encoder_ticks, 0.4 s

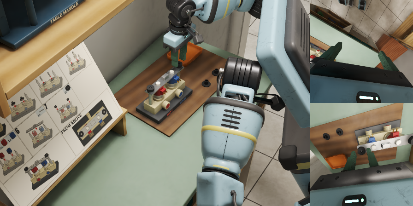R joints 138 47 -92 90 -78 100 -112, 550 -283 150, 0 0 -100, 40 92 0, 32. L joints 150 37 -67 116 131 -113 92, 331 155 301, 0 0 -100, 0 100 0, 110. Torso joints 346. Base. Camera 320 846 1110, 19 -68 -71, -97 -26 -1
3618,2579,1002,3076,1157,3187,774,32,3755,2473,1283,3363,3539,767,3089,110,346,0,0,2048

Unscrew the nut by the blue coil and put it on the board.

3602,2585,999,3089,1146,3170,778,32,3755,2473,1283,3363,3539,767,3089,110,346,0,0,2048
